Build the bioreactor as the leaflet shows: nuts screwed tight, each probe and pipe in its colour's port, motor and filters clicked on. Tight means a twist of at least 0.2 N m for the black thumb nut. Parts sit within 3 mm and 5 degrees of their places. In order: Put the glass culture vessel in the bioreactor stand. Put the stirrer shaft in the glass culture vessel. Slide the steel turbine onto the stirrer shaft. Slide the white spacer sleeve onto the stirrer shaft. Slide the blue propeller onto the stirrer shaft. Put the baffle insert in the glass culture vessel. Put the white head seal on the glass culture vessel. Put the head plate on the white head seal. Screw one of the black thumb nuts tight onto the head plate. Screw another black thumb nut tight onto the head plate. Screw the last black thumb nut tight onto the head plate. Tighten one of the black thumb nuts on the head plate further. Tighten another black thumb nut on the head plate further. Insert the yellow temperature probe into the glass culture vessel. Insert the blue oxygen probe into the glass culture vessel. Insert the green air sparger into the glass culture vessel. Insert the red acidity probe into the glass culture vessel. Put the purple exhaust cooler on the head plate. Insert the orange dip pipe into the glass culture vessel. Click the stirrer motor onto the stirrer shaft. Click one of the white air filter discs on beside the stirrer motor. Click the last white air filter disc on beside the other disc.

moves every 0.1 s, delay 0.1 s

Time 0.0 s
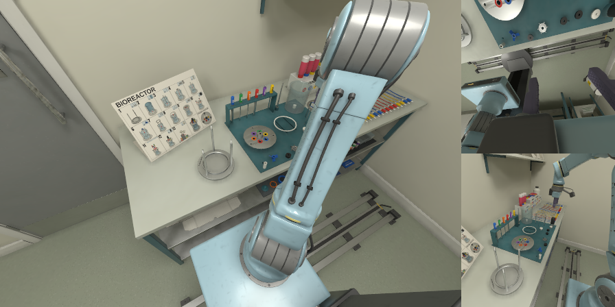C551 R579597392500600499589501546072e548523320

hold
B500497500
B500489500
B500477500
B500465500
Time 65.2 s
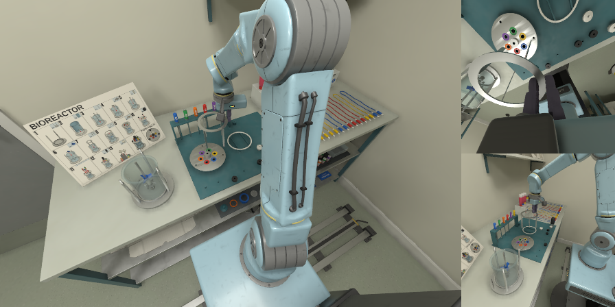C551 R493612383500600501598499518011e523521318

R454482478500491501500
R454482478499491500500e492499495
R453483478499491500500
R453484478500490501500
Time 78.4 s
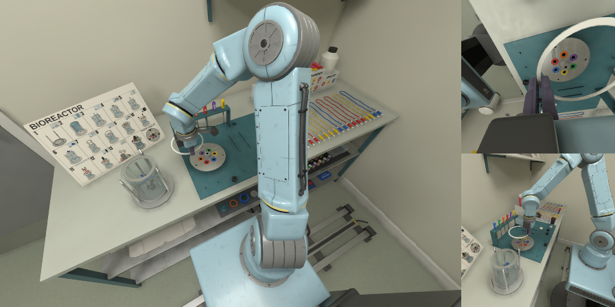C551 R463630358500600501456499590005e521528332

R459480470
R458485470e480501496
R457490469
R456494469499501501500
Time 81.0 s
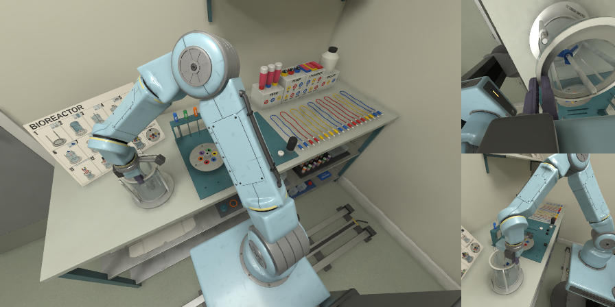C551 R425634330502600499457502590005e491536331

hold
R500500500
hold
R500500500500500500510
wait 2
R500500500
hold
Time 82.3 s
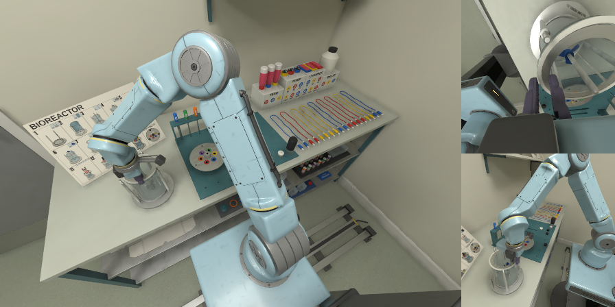C551 R426634330502600499457502590016e491536331

hold
R500500500500500500490
hold
hold
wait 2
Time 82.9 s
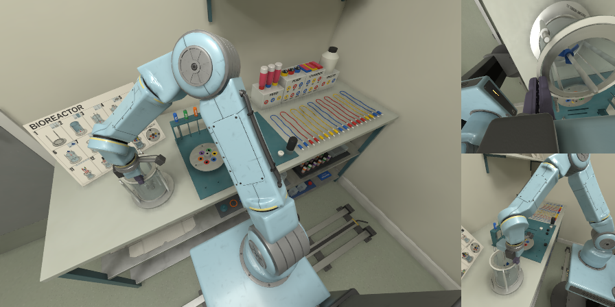C551 R426634330502600499457502590002e491536331

R499501500
hold
R499501500
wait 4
R501488500
R505477502500500500540
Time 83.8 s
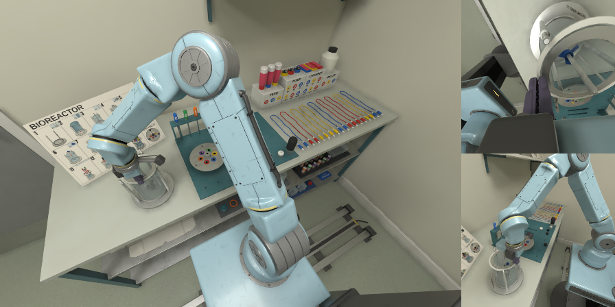C551 R426634330502600498457502590002e491536331

R517474509500496500540
R528479518500492500540e532487499
R537490524500490500540
R541500527500489500540
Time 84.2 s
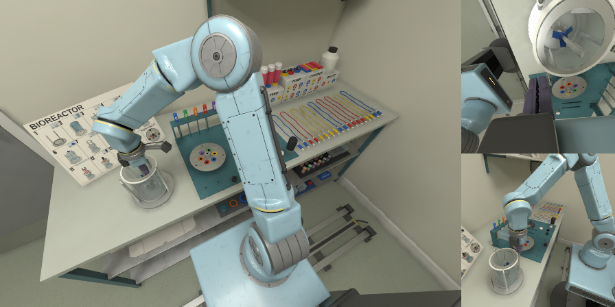C551 R434624335501600499450502587002e501530329

R541509528500489500540
R539514529500489500540
R537519531500489500532
R533523531501490500500
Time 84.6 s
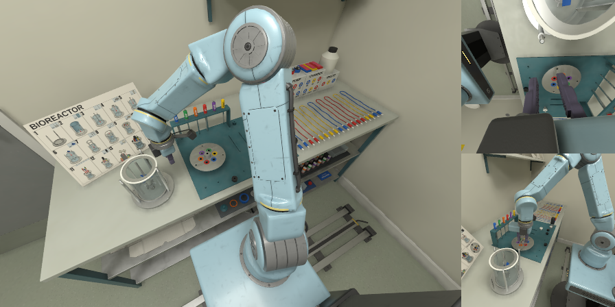C551 R452628348501600499436502577034e513528332

R531525531501490500500
R529526532500490500500
R527527533500491500500e517518526
R526528535500490500500
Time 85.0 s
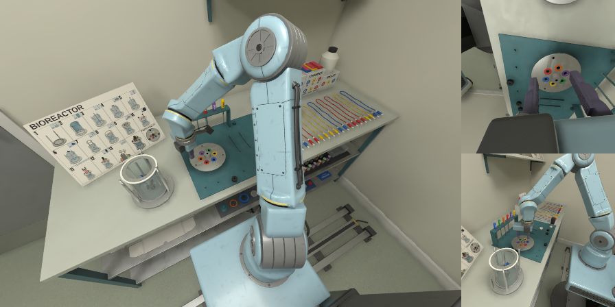C551 R465639362501600499425501567046e521533340

R525527537501490500500
R523526537501491500500
R522525536500491501500
R520524535500491501500
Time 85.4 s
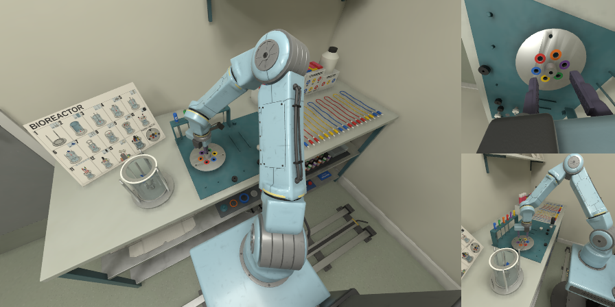C551 R475651378501600500416501555046e527542352

R515519528501493500500
R510513519501495500500
R506506509
hold
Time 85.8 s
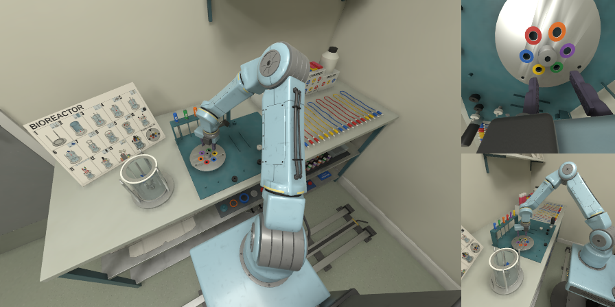C551 R481659389500600500411500547046e532551359

hold
hold
R500500500
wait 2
R495507491
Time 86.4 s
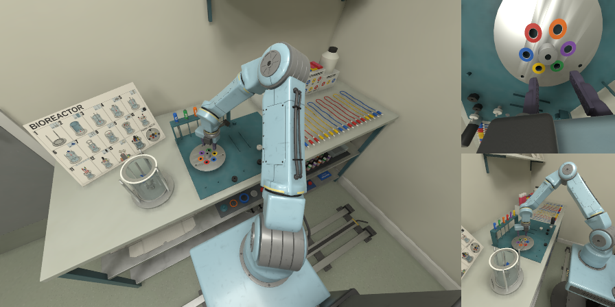C551 R481659389500600500411500547046e532551360

R491514482
R492519485
R496521493
R496516499
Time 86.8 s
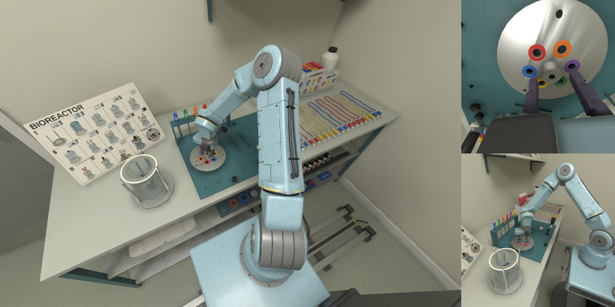C551 R479665384500600500411500547046e528552361

R494508502
R496503502
hold
R500500501
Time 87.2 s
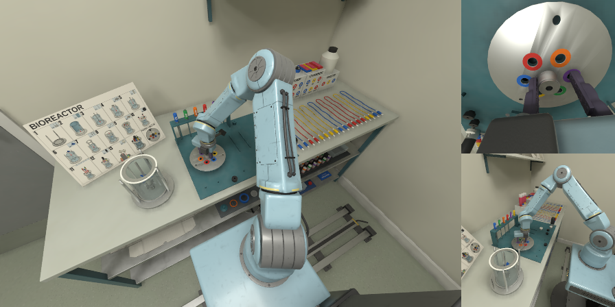C551 R477669384500600500411500547046e526555363

R500500501500500500460
R500500500500500500460
R500500500500500500460
R500500500500500500467
hold
